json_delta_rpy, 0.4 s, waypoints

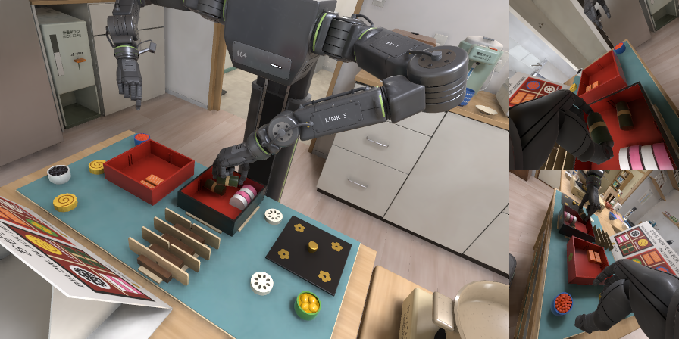R 351 -266 872, 0 0 -100, 60 80 0, 35, tips 13 7 104, 13 73 105, 5 37 62, -8 34 56, -18 33 50. L 418 107 823, 3 -5 -100, -42 91 -6, 34, tips 13 -7 104, 12 -70 105, 5 -37 59, -8 -35 52, -18 -34 47. Base. Camera 927 381 1281, -75 -31 -59, -48 86 17

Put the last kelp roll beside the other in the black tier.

{"right": {"position": {"x": 0.2, "y": -0.4, "z": -0.2}, "thumb": {"thumb_x": 0.1, "thumb_y": -0.2, "thumb_z": 0.0}, "index": {"index_x": 0.0, "index_y": 0.1, "index_z": 0.0}, "middle": {"middle_x": 0.0, "middle_y": 0.1, "middle_z": -0.6}, "ring": {"ring_x": 0.0, "ring_y": 0.1, "ring_z": -0.3}, "little": {"little_x": 0.1, "little_y": 0.0, "little_z": 0.1}}, "left": {"position": {"x": -55.5, "y": -34.9, "z": -21.8}, "rotation": {"roll": -0.6, "pitch": 0.2, "yaw": -23.5}, "grip": 0.23, "thumb": {"thumb_x": 0.0, "thumb_y": -4.0, "thumb_z": 0.0}, "index": {"index_x": 1.0, "index_y": 4.0, "index_z": 0.0}, "middle": {"middle_x": 0.0, "middle_y": 0.0, "middle_z": 0.3}, "ring": {"ring_x": -0.1, "ring_y": -0.2, "ring_z": 0.0}, "little": {"little_x": 0.2, "little_y": 0.0, "little_z": 0.0}}}
